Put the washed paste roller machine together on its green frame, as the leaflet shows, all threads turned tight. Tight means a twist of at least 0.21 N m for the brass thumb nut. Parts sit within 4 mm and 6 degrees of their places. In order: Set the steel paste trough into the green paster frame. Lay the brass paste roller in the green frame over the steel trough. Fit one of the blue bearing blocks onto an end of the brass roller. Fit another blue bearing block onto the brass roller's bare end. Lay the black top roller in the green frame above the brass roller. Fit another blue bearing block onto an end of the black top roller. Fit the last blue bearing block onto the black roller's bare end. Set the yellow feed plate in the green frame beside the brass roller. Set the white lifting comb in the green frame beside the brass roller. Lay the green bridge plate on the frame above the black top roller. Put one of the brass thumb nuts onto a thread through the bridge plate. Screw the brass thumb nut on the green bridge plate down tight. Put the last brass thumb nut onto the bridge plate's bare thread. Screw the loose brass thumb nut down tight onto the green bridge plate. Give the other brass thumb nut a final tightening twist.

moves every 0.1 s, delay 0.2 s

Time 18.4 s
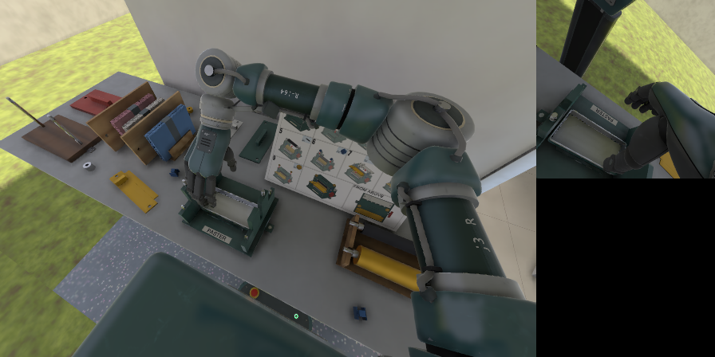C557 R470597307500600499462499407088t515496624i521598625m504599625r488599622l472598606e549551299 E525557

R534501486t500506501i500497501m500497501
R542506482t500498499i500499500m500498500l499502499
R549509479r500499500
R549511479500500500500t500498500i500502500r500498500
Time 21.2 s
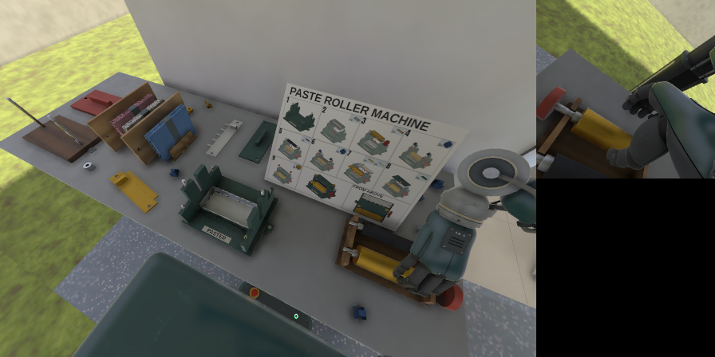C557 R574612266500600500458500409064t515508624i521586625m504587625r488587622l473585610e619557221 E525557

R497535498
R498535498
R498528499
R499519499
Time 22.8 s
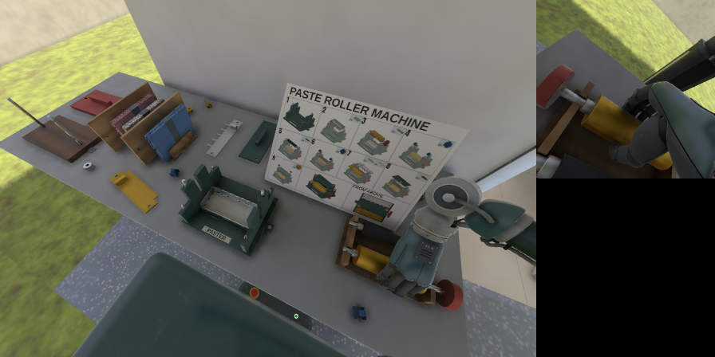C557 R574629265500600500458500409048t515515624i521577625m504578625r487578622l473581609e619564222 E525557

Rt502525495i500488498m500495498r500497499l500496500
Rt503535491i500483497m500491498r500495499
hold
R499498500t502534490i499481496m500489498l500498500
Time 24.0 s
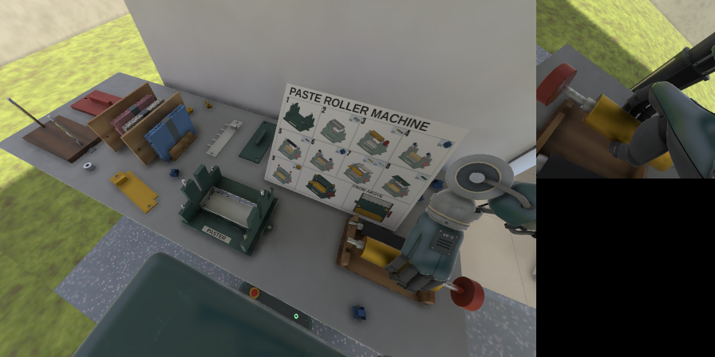C557 R570614267500600500458500409044t516518624i520576625m504576626r488576622l473572609e619558223 E525557

R449480520
R449481520e484490551
R452483519e482491548
R455485518e480491544
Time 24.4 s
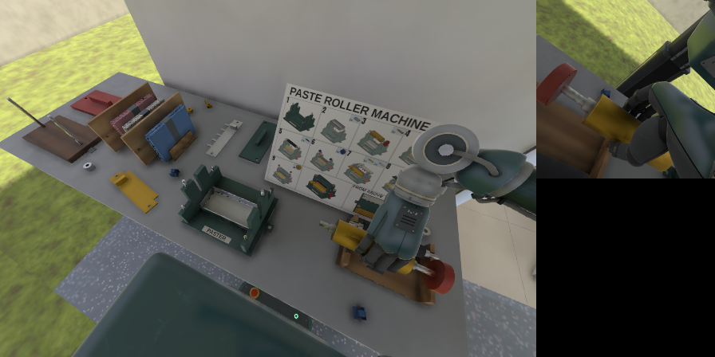C557 R552605274500600499458500409044t516518624i520576625m504576626r488576622l473572609e616556239 E525557

R457485517e478491541
R457485517t500534490e475491540
R456485517e472489539
R456485518
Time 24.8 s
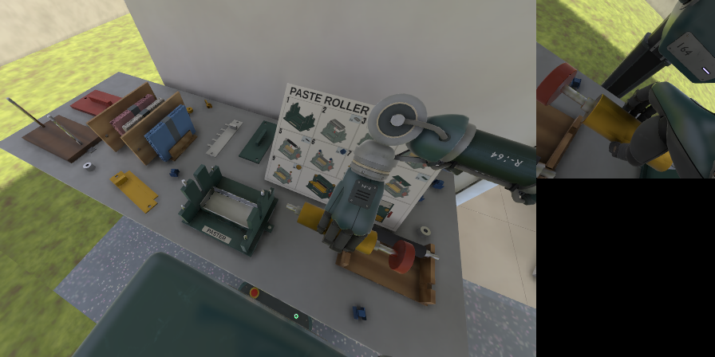C557 R533599281500600499458500409044t516518624i520576625m504576626r488576622l473572609e608553259 E525557

R456485517
R456485517
R457485517
R457485517
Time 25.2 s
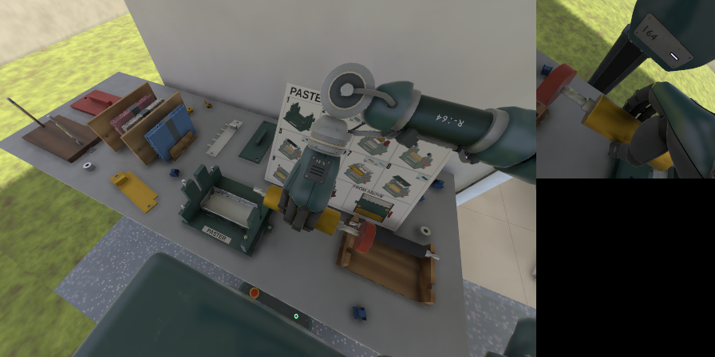C557 R518594288500600499458500409044t516518624i520576625m504576626r488576622l473572609e595548275 E525557

R457485517
R456485517
R456487517
R457489516
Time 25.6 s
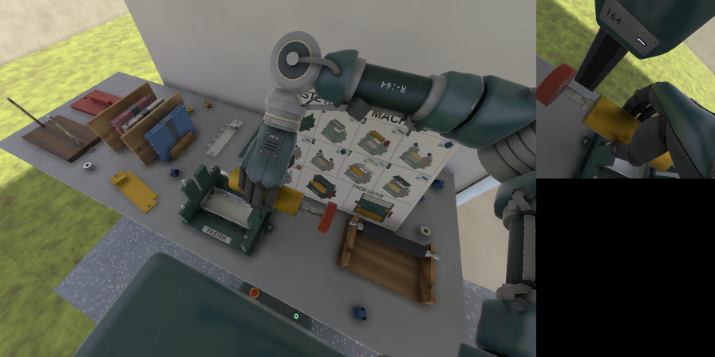C557 R497587296500600499458499409044t516518624i520576625m504576626r488576622l473572609e580544287 E525557

R462496514
R468502512
R475511510
R481518507
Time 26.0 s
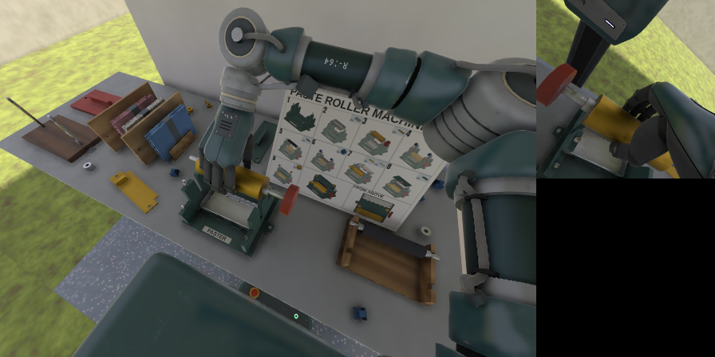C557 R480584303501600499458500409044t516518624i520576625m504576626r488576622l473572609e563542295 E525557

R488526504t499534490m501489497r500495499
R494529501
R498520500
R499507499
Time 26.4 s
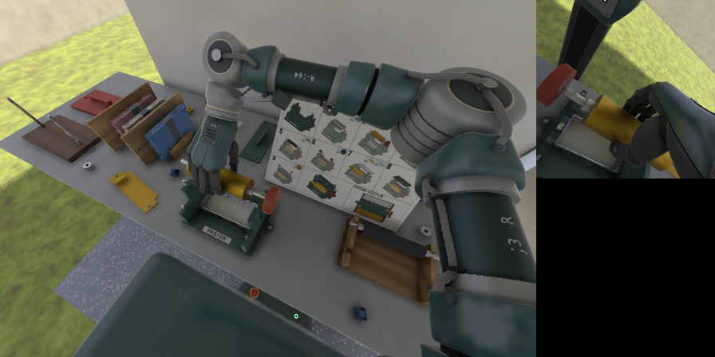C557 R473593306500600499458500409044t515518624i520576625m504576626r487576622l473572609e554545298 E525557

hold
hold
R501507498501499501500
R502515497501498502500
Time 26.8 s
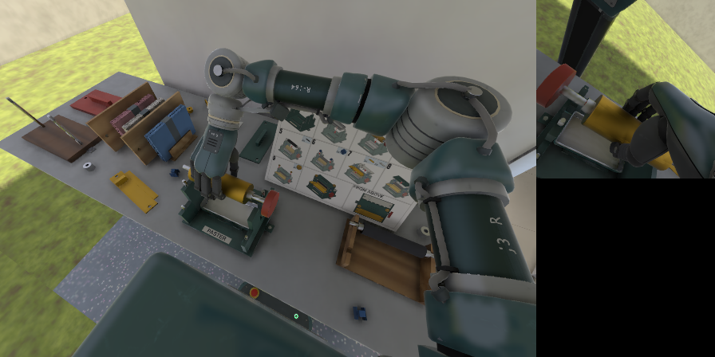C557 R473597306500600500458500409044t515517624i520576625m504576626r487576622l473572609e554548298 E525557

R502518498
R501518499
R500525499500499500500e499517501
R500532499
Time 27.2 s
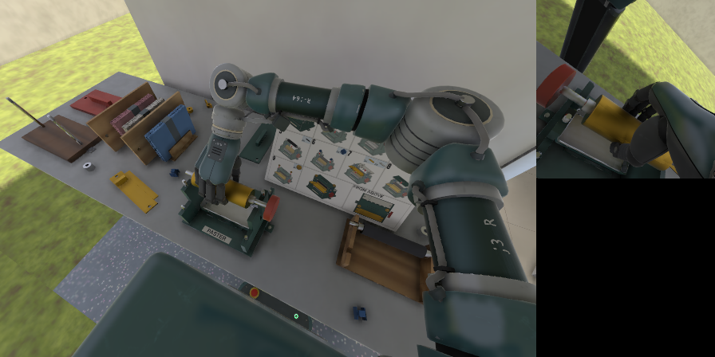C557 R473603306498600500459500409044t515517624i520576625m504576626r487576622l473572609e555551298 E525557

R499535499e499536499
R499535498i501481496l500498500e499543497
R500530498e500534496
R500522498e499521497
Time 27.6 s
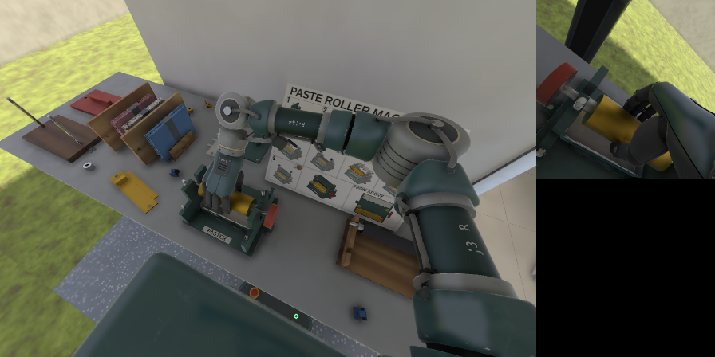C557 R473617306498600500460499408044t515517624i520576625m504576626r487576622l473572609e554561298 E525557

R499511499e499512498
R499503499e500504499
hold
R500499499
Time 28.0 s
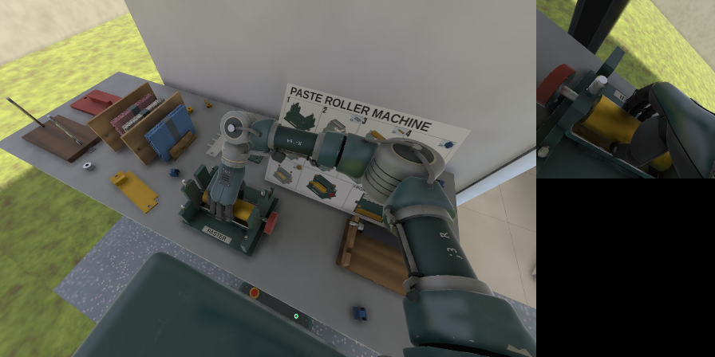C557 R474625306498600500460499408044t515517624i522576625m505576626r487576622l473571609e554573297 E525557

R500501499t500526493i499486497m500492497r500497500l500500499
Rt500509498i500495499m500497499r500499500l500500499
R500500499t500499500i500501500m500501500r500501500l500501500
Rt500499500m500501500r500501500l500502501
Rt500499500i500502500m500502500r500502500l500502501
Rt500499500i500502500m500503500r500503500l500503500
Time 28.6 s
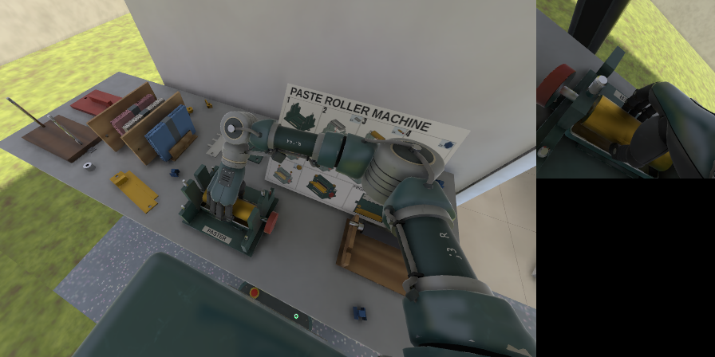C557 R474625306498600500460500408047t515515624i521577625m505577626r487577622l473572609e554573297 E525557

Rt500495500i500505500m500505500r500506500l500507500
Rt500492500i500509500m500508500r500509500l500514500
Rt500494500i500506500m500505500r500506500
Rt500498500
R499499499
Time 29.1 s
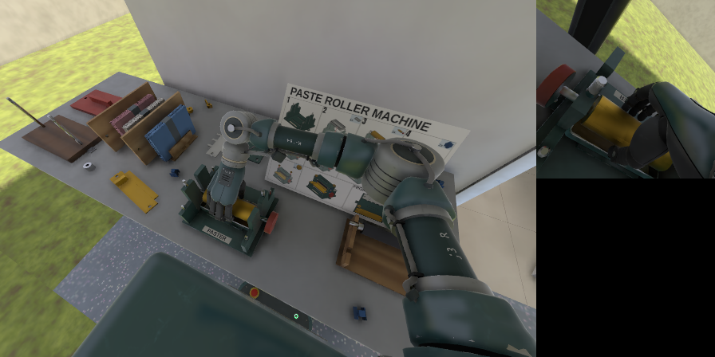C557 R474625306498600500460500408058t515510624i521583626m505583626r487583622l473582610e554573297 E525557

R499492499t500501500
R500482499
R500465500
R500452500
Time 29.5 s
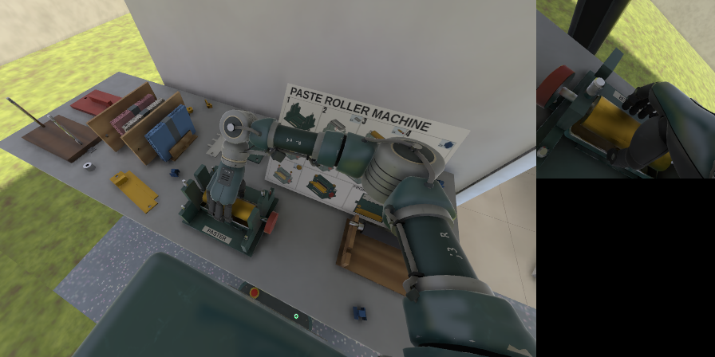C557 R473624306498600500460500408063t515508624i521586625m505585625r487586622l473588609e554572297 E525557

R503447500500499500500e502464503
R509451500500496500500t500501500r500499500l500499500
R526465502500487500500t500505500i500498500m500499500
R544480503500477499500t500502500m499498500r500498500l500499500
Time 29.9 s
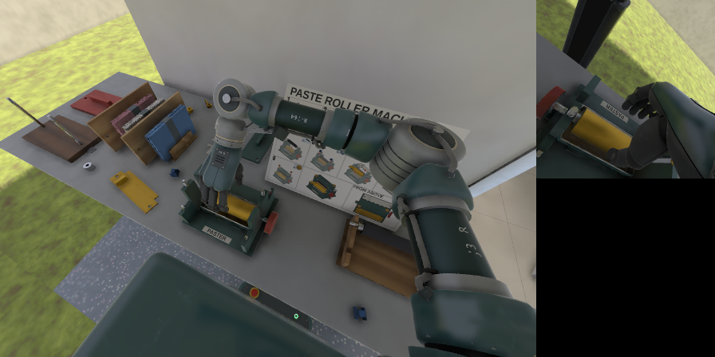C557 R474606306498600500461500408062t515508624i521586625m505585625r487586622l473588609e555562298 E525557

R554487505500472499500t500505500i500497500l500498500e520457491
R555489505500471500500t500511499i500494499m500496499r500498500l500498500e520450489
R555488505500471500500t500502500i500499500m500499500r500498500e519455486
R556490505500470499500t500506500i500496500m500496500r500497500l500498500e517460484
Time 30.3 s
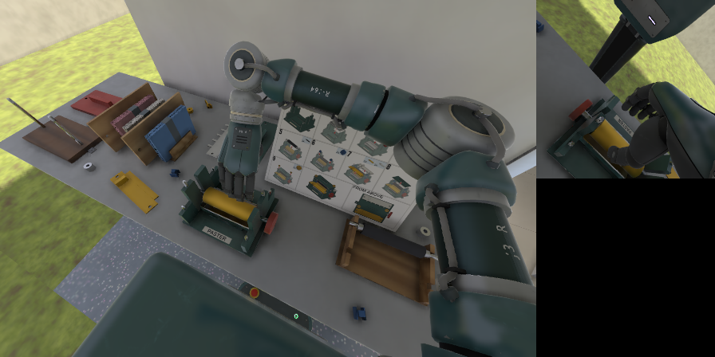C557 R487595307498600500483500401058t515511624i521584625m504584626r487584622l473587609e561550296 E525557

R556489505500470499500t500495500i500500501m500499500r500498500e516457481
R556489505500470499500t500497500i500499500m500498500r500498500e515457478
R556489505500471499500l499499500e514458475
R556489505500471499500m501500500r500498500e513460472
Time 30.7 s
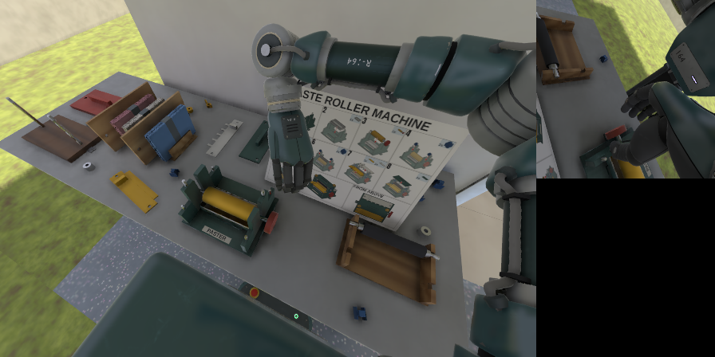C557 R513589310498600500530500405047t515517624i521579625m504580625r487581622l473583610e569531290 E525557

R556489505500470499500t500505500i500497500m500499500l500498500e514463470
R556489505500470499500t500502500i500498500m500498500r500498500l500499500e516468468
R556489505501470499500t500507500i500497500l500498500e515469465
R556489505501471499500t500501500m500498500r500498500l500499500e514471462
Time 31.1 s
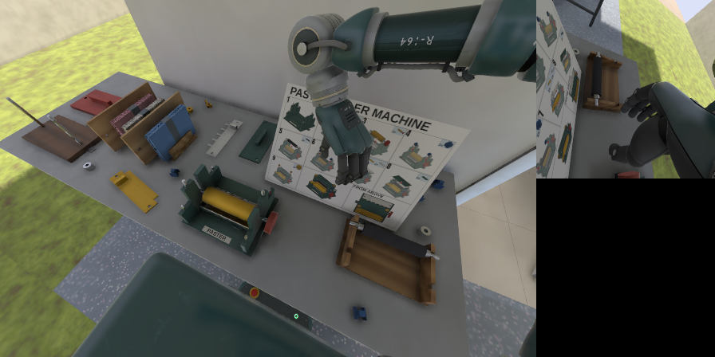C557 R537584312498600499567500426049t515515624i521579625m504579625r487580622l472582610e575515278 E525557

R556488505500471499500t500503500i500498500l500498500e521481462
R556489506500470499500t500499500m500498500r500498500e529494462
R556489506501470499500t500503500i500498500m500499500r500498500l500498500e534502461
R556489505501470499500t499500500m500498500r500497500e535507458
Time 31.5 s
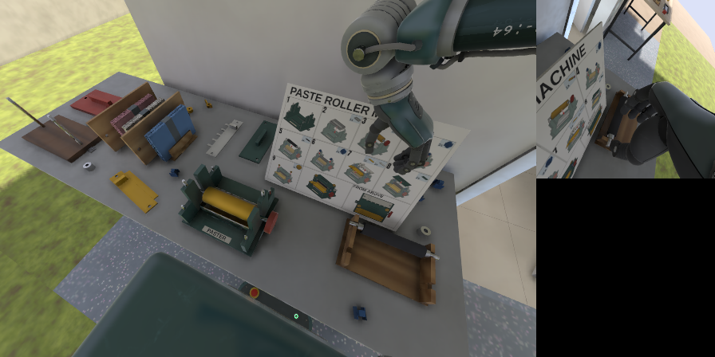C557 R560578315499600499591501459042t515519624i521576625m504577625r487578622l473580610e583504263 E525557

R556489505501470499500t500503500i500498500m500499500l500498500e533510457
R556489505500471499500t500501500m500498500r500498500l500499500
R555489505500471499500t500503500i500498500m500499500l500497500
R554490505501470499500t501508498i500495499m500498499r500498500l500497500e532531459
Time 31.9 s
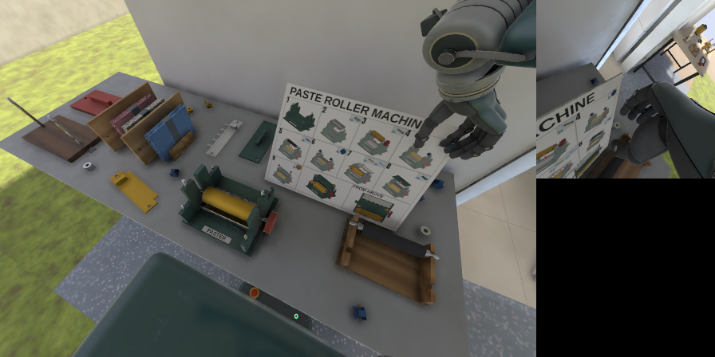C557 R581574317499600499600501496039t515521624i521574625m504575625r487575622l473578609e597506246 E525557

R550496505501470499500t500501500i500499500m500499500
R544506504501471499500t500497500m500498500
R528524503501470499500
R513541501501470499500
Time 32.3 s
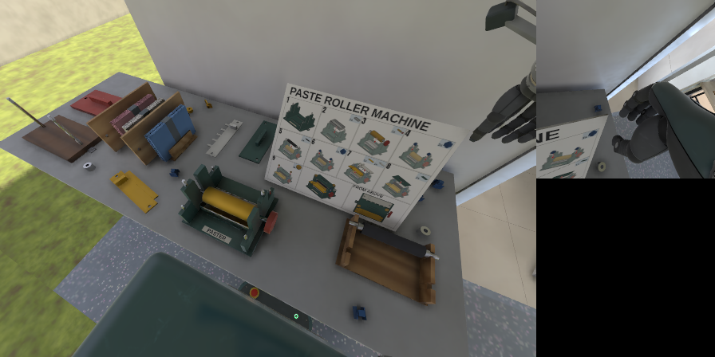C557 R606569319499600499591501542031t516526623i521570625m504573625r487573622l473575609e609517229 E525557

R504553500501470500500
R500558499501471500500e513539482
R499560498501471500500e510536486
R499558499501471500500e506527492
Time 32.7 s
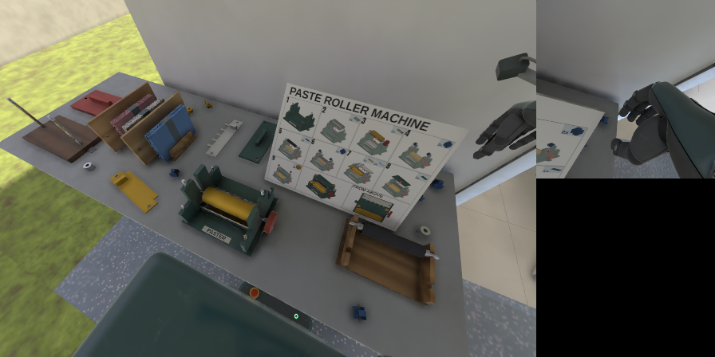C557 R614583320500600499565501576035t515522624i521572625m504572625r487572622l473575609e615530220 E525557

R499551499501475500500
R499543499501479500500
R499533499500484500500
R499524499500489500500
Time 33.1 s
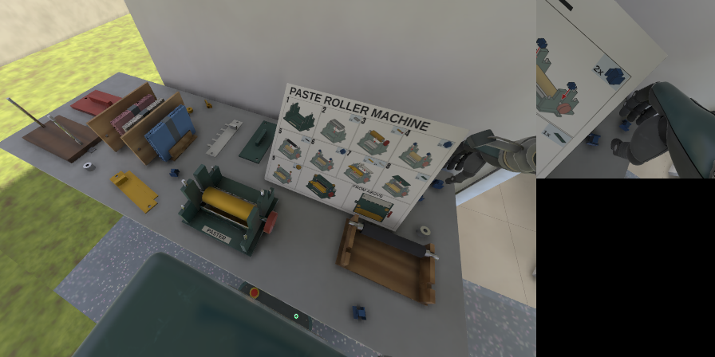C557 R614606320500600500530500595035t515522624i521572625m504572625r487572622l473575609e618542216 E525557

R499513499501494500500
hold
hold
R498500500
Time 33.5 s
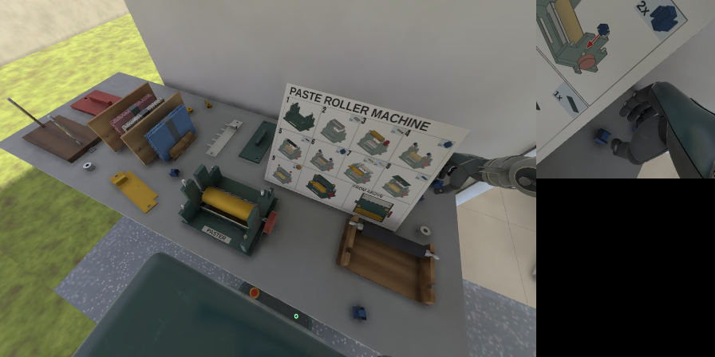C557 R614617320500600500513500599035t515522624i521572625m504572625r487572622l473575609e619546217 E525557

R498503500
R498517499499500499500
R498531498
R498535498
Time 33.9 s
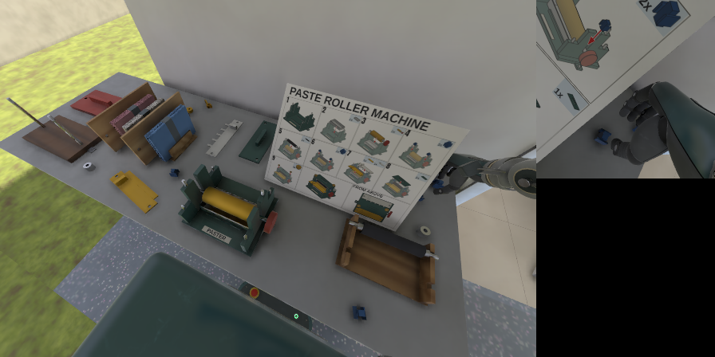C557 R614617320499600501513500599035t515522624i521572625m504572625r487572622l473575609e619546217 E525557

R498531499
R498523499e500504507
R498515499
R499507500
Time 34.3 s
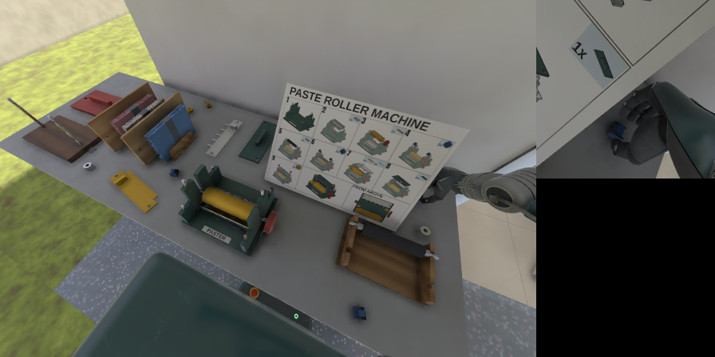C557 R614630320500600500513500599035t515522624i521572625m504572625r487572622l473575609e619550220 E525557

R499503500
hold
Rt500502500i500497500m500498500r500497500l500498500
Rt500507500i500495500m500496500r500494500l500493500
Rt500506500i500495500l500496500e500502499
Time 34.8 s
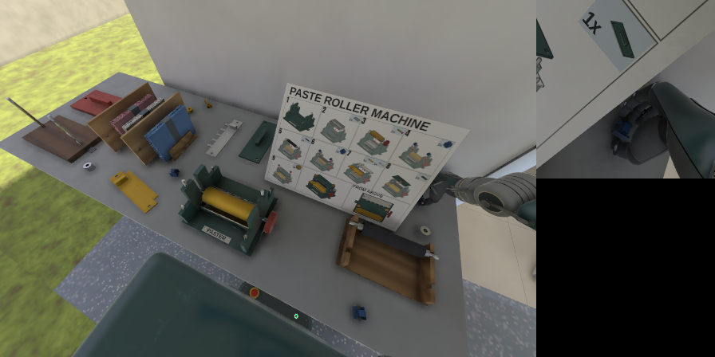C557 R614634320500600500513500599035t515522624i521572625m504572625r487572622l473575609e619550222 E525557

Rt500503500i500495500m500496500r500494500l500495500
Rt500503500i500496500m500496500l500496500
Rm500496500
Rt500503500
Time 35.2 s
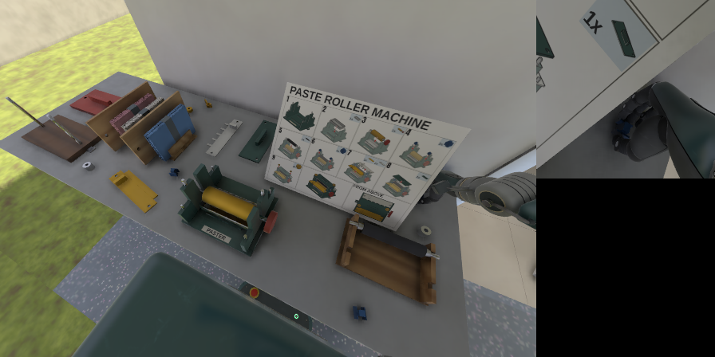C557 R614633320500600500513500599025t515527624i521566625m504567625r487566622l473569610e619550222 E525557

Rt500503499i500497499m499500500
Rt500507498i500494498m500499499r500496500l500495500
Rt501511497i499493498m500498499
R499498499
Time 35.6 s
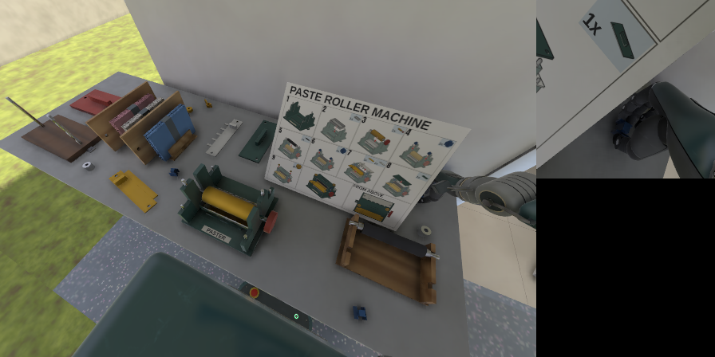C557 R614633320500600500513500599020t515529624i521563625m504564625r487563622l473566610e619550222 E525557

R499490500r500498500e501503493
R499479500i500492498m500497499l500499500e501501490
R499473499500503500500e500494491
R498469500500506500500
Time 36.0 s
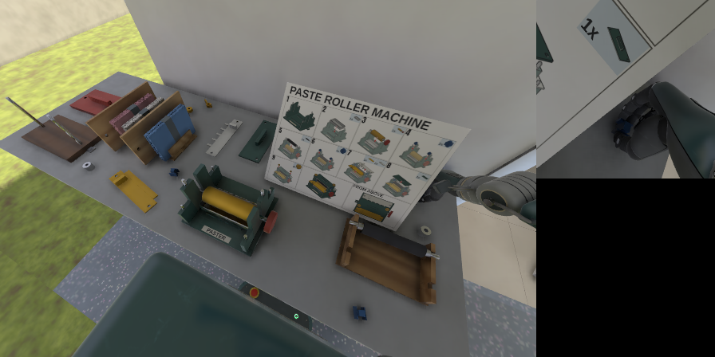C557 R614632320500600500513500599017t515531623i521563625m504564625r487559622l473561610e619551220 E525557

R498465500500509500500
R499462500500510499500
R499462500500510499500
R499462501500510500500
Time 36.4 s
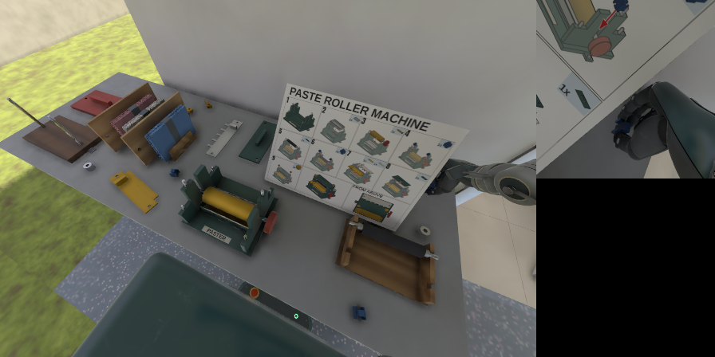C557 R613619320500600500520500598017t515531624i521562625m504564625r487558622l473560610e619548217 E525557

R499462500500511500500
R498462500499511500500e498486500
R498462500499510500500e497483502
R498461501500510500500
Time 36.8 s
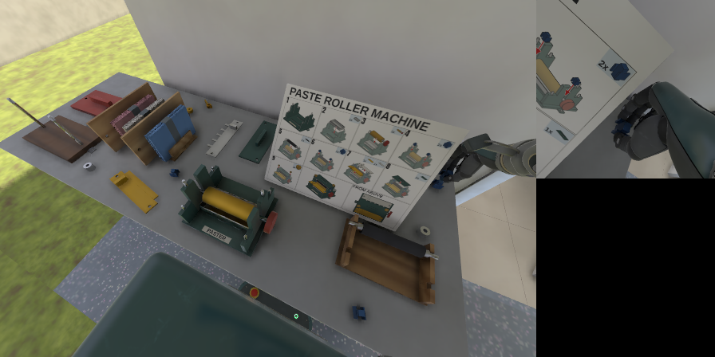C557 R614603320500600500535500594017t515531624i521562625m504564625r487558622l473560610e619544215 E525557

R499462500500510500500
R499463500500510500500
R496465500500510499500
R493468500500511499500
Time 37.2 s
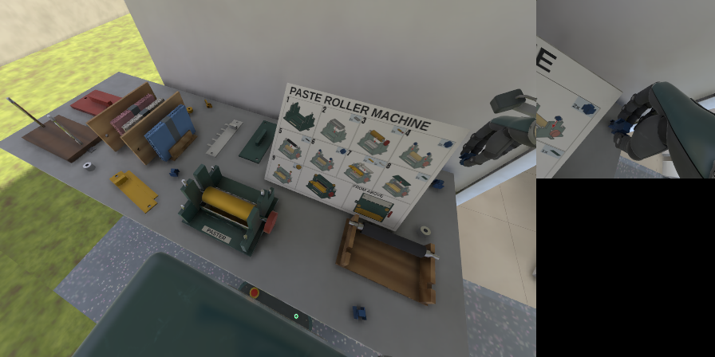C557 R613586320500600500549500587017t515531624i521562625m504564625r487558622l473560610e618538216 E525557

R491472500500511500500
R488476501500510500500e494482510
R484481501500510500500
R480484501500510500500
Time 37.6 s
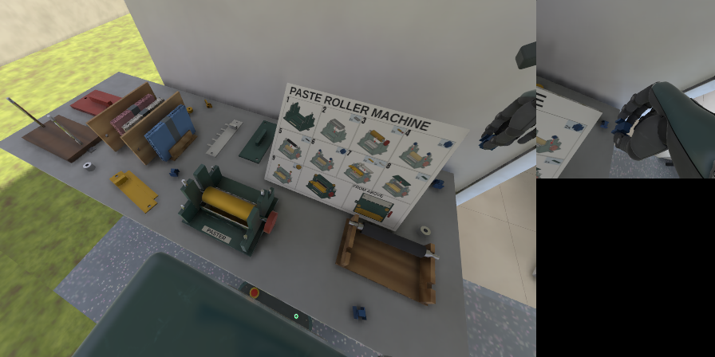C557 R612573320500600500562500578017t515531624i521562625m504564625r487558622l473560610e616532219 E525557

R477489500499510500500
R474493500499510500500
R471498500500510499500
R468502501500510500500
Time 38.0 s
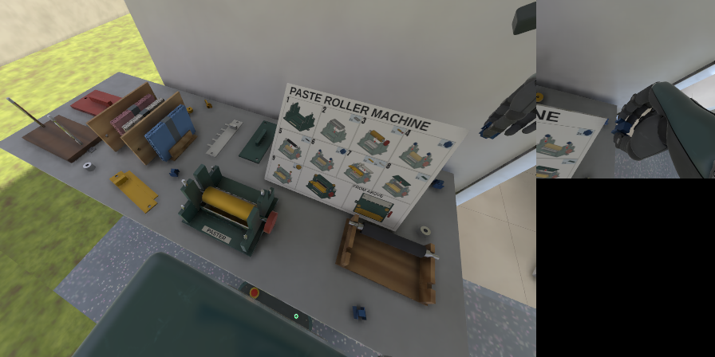C557 R604566320500600500573500568017t515531624i521562625m504564625r487558622l473560610e613525224 E525557

R464506501500510500500
R462509501500510500500
R461510500500510500500e484482525
R462509500500510500500e481480525
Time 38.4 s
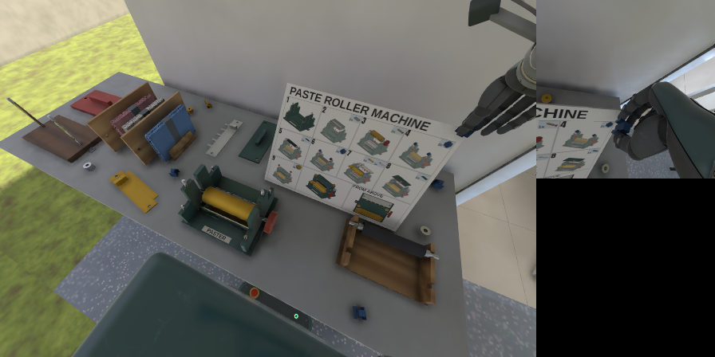C557 R591566321500600500582500557017t515531624i521562625m504564625r487558622l473560610e610520233 E525557

R462509499500510500500e480483527
R462510499499510500500
R462510498499510500500
R462510497500511500500
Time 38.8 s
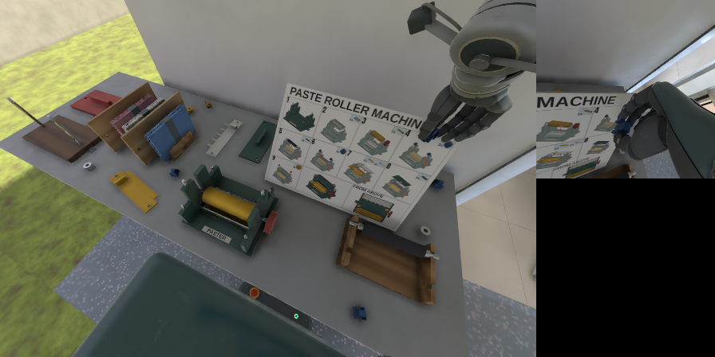C557 R576570321501600500590499544017t515531624i521562625m504564625r487558622l473560610e603513243 E525557

R462510496500511500500
R462509496500510500500
R462509495500510501500
R463510494500510501500e471489522
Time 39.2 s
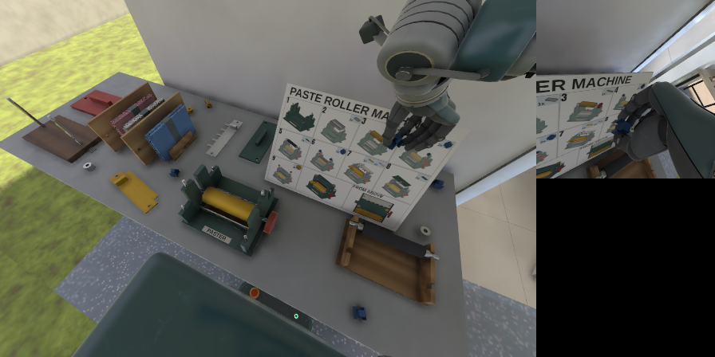C557 R560574320501600500596499529017t515531624i521562625m504564625r487558622l473560610e594510256 E525557

R463510493500510500500e468488521
R463509492500510500500e469492521
R463510491500510500500
R464510490499510500500
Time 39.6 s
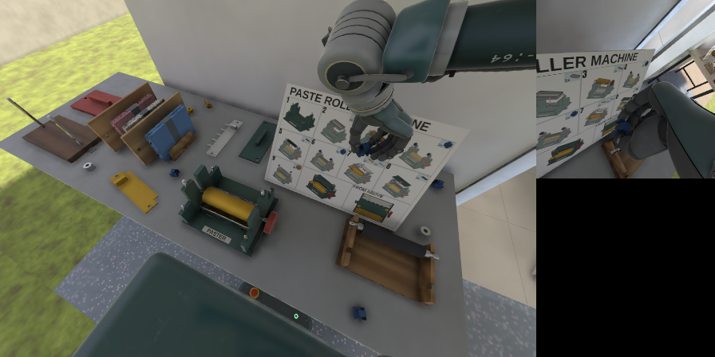C557 R545578318501600500599499515017t515531624i521562625m504564625r487558622l473560610e582506266 E525557

R464510489499510500500
R464510488500510501500
R464510487500510501500
R464510486500510500500
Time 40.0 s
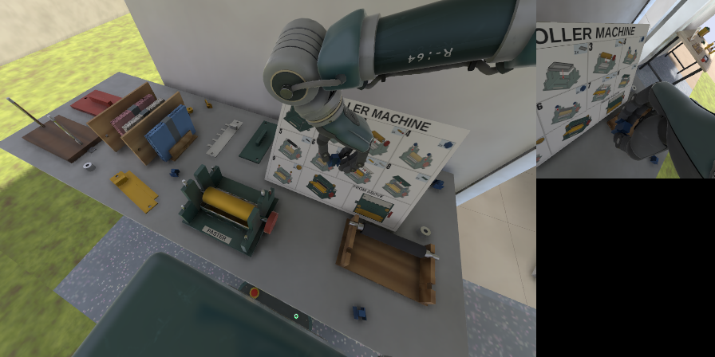C557 R530582314501600499600499500017t515531624i521562625m504564625r487558622l473560610e570506275 E525557

R463510485500510500500e474512518
R461511485500510500500e479524523
R458513483500510500500e478535528
R454514482500511500500t503510498r500499500e472534526
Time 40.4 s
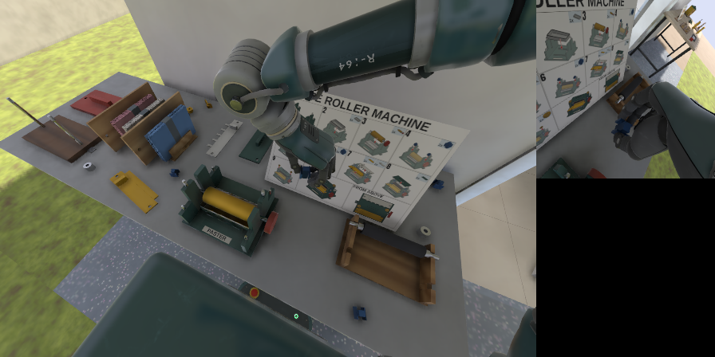C557 R515586308501600500599499485017t515531624i521562625m504564625r487558622l473560610e558508282 E525557

R458514484500511501500
R467513487500510501500
R479512491500510500500t501509498m500498500e484515509
R488511494500510500500t500507498i500494498e494520509
